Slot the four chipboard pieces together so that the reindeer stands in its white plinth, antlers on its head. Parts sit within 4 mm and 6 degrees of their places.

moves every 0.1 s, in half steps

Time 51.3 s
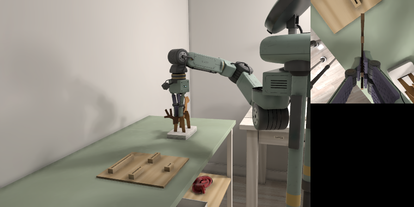C509 R525562578500600499446500584003e604526616

R522466601502532500500
R523466599502532500500
R524466602500530500500
R524466602500530500500
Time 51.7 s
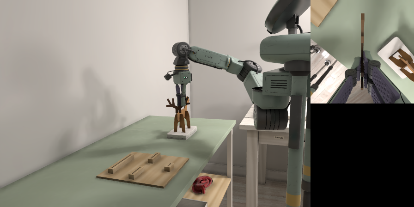C509 R530555600500600499467501594003e614525615

R525468600502530500500
R525468600502530500500
R524468602502532500500
R524468604502532500500
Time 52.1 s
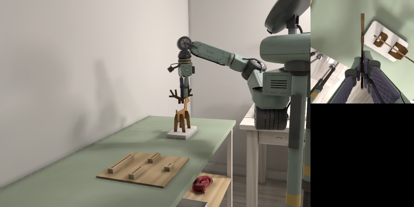C509 R535548621499600499489501599003e618523614

R522470601502530498500
R523470599502530500500
R522472603502532500500
R522474601502530500500
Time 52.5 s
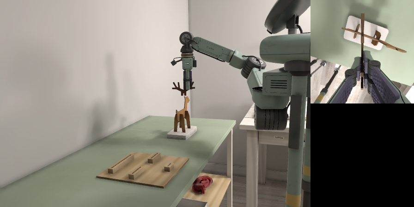C509 R541541643499600499512501599003e616520613

R521478597502530498500
R518488577502530498500
R511498557504530500500
R504516530504524500500
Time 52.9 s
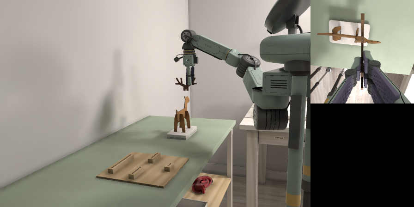C509 R545538658500600499531501595003e610519612

R499532510502518500500
R498532500
R498522500
R500510500
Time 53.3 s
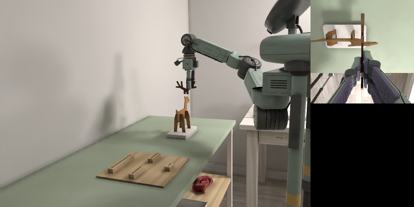C509 R545544660500600500541500591003e612521613

hold
hold
hold
R500502498
R500506498
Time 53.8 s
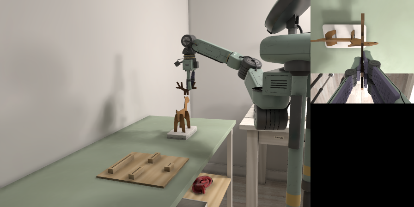C509 R545545660500600500540500591003e613521613

R500510498
R500512500
R500512500
R500512500
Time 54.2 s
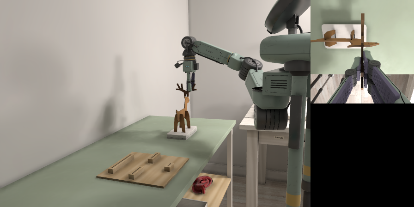C509 R545547660500600500540500591003e614522614

R500512500
R500512502
R500512500
R500512500
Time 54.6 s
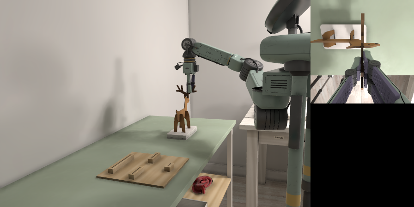C509 R545549660500600500541500591003e615524614

R500514500
R500514500
R500514500
R500514500
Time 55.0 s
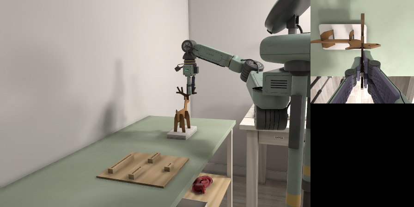C509 R545552660499600500541500591003e616525615

R500514500
R500512500
R500508500
hold
hold
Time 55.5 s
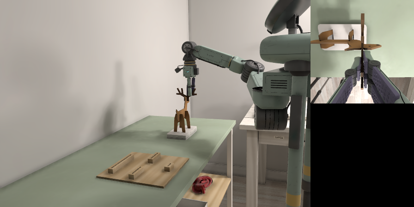C509 R545553660499600501541500591003e616526615

R498504500500500500514
R498502500
hold
hold
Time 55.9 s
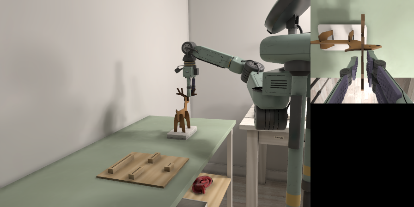C509 R545554660499600501540500591020e616526615

hold
hold
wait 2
R500488500
R500474500500500500540
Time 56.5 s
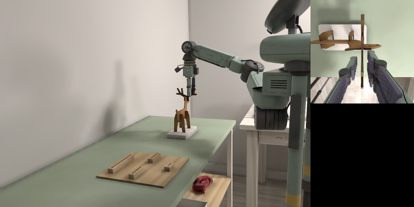C509 R545552660499600500541500591020e616525615

R500456498500500500540
R498446500500500500540
R484446507500500500540
R465458516500500500540
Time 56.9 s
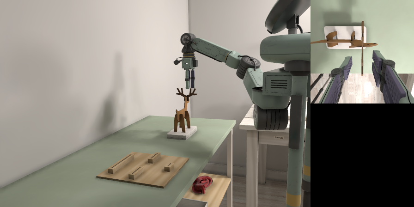C509 R544543661499600500541500591040e610520613

R447464523500500498540
R436464529500500498540e378468469
R441468525500500498540e374468457
R455474520502500500540e388478456
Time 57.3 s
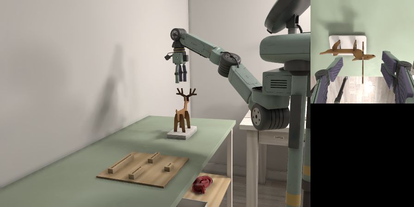C509 R531535666500600499541501591080e587515607

R475486513504500500540e434492470
R490492507504500500535e473498484
Re498500496
hold
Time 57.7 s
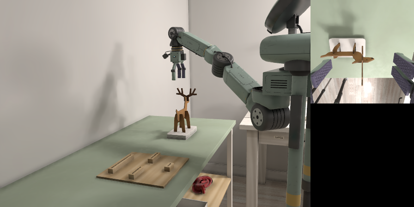C509 R529534667500600500541500591115e578514603

hold
hold
hold
hold
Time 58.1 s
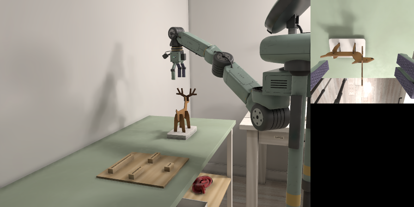C509 R529534667500600501541500591120e578514603

hold
hold
hold
hold
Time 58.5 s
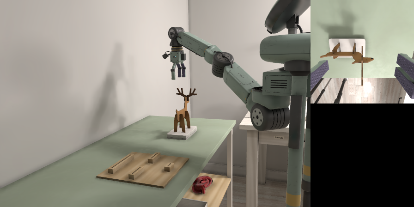C509 R529534667500600501541500591120e578514604

done
